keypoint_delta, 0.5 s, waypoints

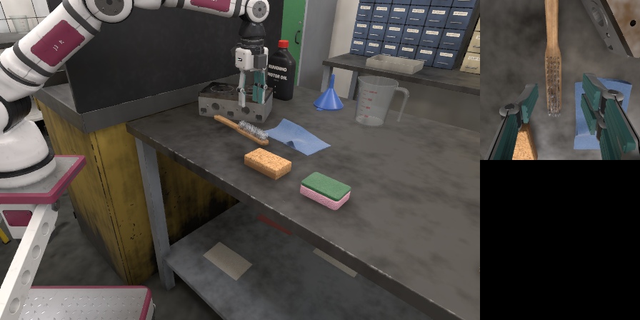R 36 304 887, 0 100 1, 79 0 62, 52. Camera 1281, 1 50 86, 100 -1 0

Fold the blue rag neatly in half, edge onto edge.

R484594500504501502496501498
